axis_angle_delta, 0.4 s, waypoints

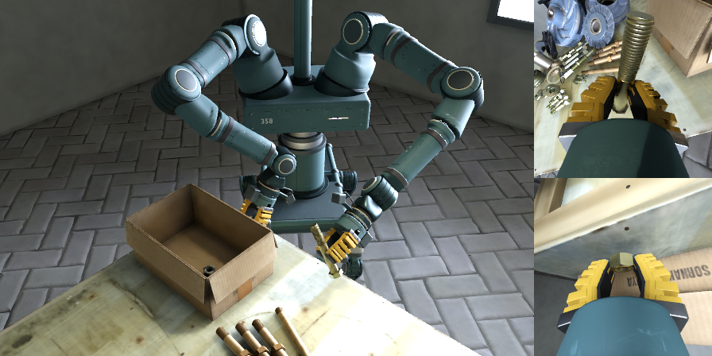R 433 -179 36, 30 -47 -83, 84 53 0, 28. L 659 5 121, 59 -69 -41, -79 -40 -47, 16. Camera 1517 -141 933, -82 1 -57, 3 100 -3

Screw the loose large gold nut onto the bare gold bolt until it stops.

right position: 2.9 6.8 7.8; rotation: 0.09 -0.40 0.91 23.8; gripper: 2.3
left position: 0.0 0.0 0.1; rotation: -0.65 -0.70 0.29 0.1; gripper: 0.7
